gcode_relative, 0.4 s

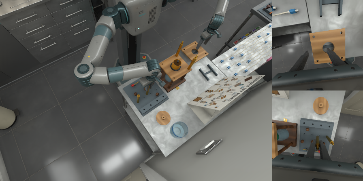R 521 -254 975, 1 0 -100, 0 -100 0, 18. L 416 396 873, 0 0 -100, 0 -100 0, 82. Base. Camera 805 -566 1901, -31 23 -92, 56 83 2

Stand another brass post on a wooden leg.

T1 G91 G1 X13.9 Y66.7 Z64.2 A0.0 B0.0 C0.0 S9.9
T2 G91 G1 X0.2 Y0.3 Z-0.3
